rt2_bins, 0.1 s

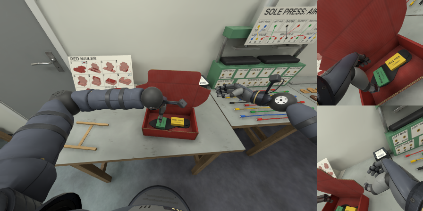R 595 -265 193, 14 90 -42, 99 -16 -3, 32, tips 15 24 124, 21 70 126, 4 70 126, -13 71 122, -27 73 109. L 490 24 117, 0 -2 -100, -99 11 -1, 81, tips 15 1 125, 21 -95 126, 4 -95 125, -12 -95 122, -28 -96 106. Base. Head 6 46. Camera 130 7 544, 69 7 -72, 10 -99 0

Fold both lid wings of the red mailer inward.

0 128 128 128 128 128 128 171 128 128 128 128 128 128 128 128 128 128 128 128 128 128 128 129 138 133 116 128 131 50 128 129 128 128 128 128 128 128 128 128 129 128 128 129 128 128 128 128 128 128
